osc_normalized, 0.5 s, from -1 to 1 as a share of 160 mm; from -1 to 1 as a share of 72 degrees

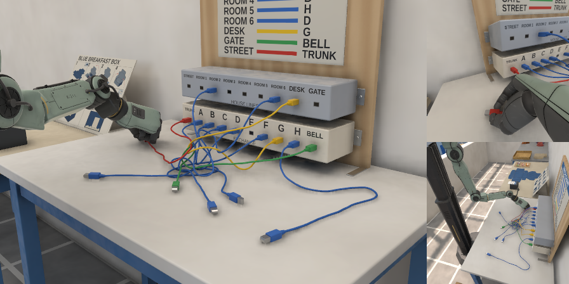R 695 10 16, 55 33 -77, 49 -87 -2, 2, tips 22 41 147, 22 71 149, 8 53 78, -13 50 70. Base. Camera -422 -690 366, 88 38 -27, 39 -92 -2

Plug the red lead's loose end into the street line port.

[0.002, -0.041, 0.391, 0.000, 0.001, -0.060, 1.00, -0.005, -0.038, 0.011, -0.011, 0.035, 0.012, 0.001, 0.007, -0.014, 0.000, 0.004, -0.009, 0.000, 0.000, 0.000]
